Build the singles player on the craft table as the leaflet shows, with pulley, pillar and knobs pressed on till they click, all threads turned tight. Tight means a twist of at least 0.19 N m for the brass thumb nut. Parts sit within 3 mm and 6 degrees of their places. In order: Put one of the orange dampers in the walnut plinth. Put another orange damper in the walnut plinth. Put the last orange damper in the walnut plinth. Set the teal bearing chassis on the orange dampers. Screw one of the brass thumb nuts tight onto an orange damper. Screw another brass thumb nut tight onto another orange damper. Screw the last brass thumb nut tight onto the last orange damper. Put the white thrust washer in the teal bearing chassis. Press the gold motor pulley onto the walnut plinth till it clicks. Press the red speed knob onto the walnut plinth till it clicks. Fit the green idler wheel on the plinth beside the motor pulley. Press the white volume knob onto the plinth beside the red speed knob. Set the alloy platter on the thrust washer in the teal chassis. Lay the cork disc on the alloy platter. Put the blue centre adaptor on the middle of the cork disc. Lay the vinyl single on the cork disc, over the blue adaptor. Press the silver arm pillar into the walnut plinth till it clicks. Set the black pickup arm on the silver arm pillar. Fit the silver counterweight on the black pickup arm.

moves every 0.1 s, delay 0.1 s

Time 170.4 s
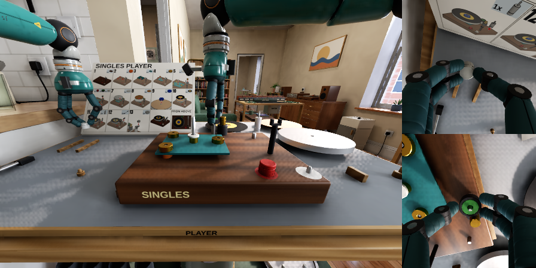C519 R509517340500600500527500596030t500476646i512523646m488524647e572466301 L407521356500600500597500526012t500514645i512485646m488485646e387462284 E500519

R502489500 L546488477
R507485498 L547490477
R522484492 L547491477
R536485486 L547491478
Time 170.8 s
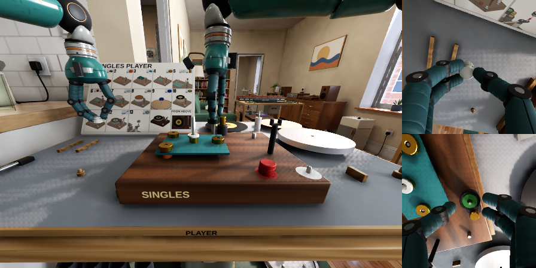C519 R511512339500600500527500596036t500473646i512526646m488526647e576463300 L427516347500600501597500526012t500514645i512485646m488485646e387460284 E500519

R544488483 L547491478499500500500
R547491482 L547491477
R547493481 L546492477e517494512
R548494481 L547492477e518493512
